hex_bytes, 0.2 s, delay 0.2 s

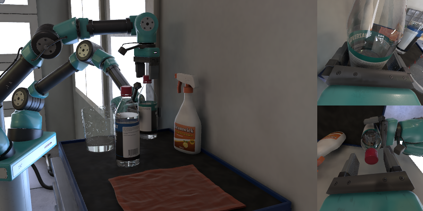R -45 147 1211, 0 100 0, -68 1 74, 64. L -42 297 1207, 63 0 -78, -78 0 -63, 92. Camera 395, 0 21 98, 100 0 0

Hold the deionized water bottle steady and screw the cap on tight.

8848916B28008008005078287FF700800800800058
